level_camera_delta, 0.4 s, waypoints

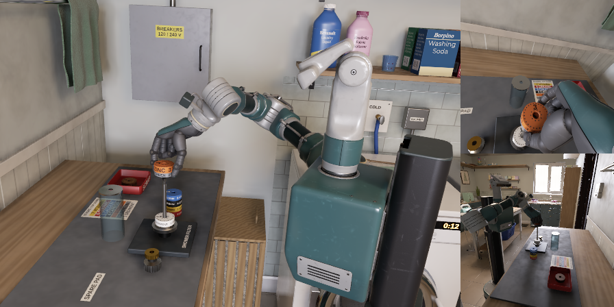R -141 376 893, -18 94 -28, -84 0 54, 28, tips 15 17 124, 16 74 125, 7 45 63, -10 43 56, -22 41 51. Base. Camera 580, 2 34 94, 100 -5 0

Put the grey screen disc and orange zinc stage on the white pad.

R500565500500500500485t500515498i501486497m500500500r500499500l500500500 B500500500
